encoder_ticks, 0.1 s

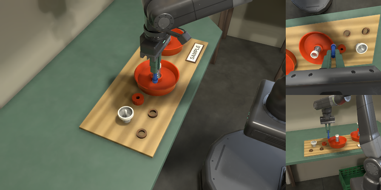R joints -35 27 80 0 73 35, 493 225 158, 0 1 -100, 0 100 1, 10. Torso joints 350. Camera 234 781 721, 32 -58 -75, -89 -46 -2
1651,2357,2956,2052,2877,2442,10,350

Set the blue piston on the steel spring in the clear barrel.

1711,2342,2940,2050,2909,2382,8,350
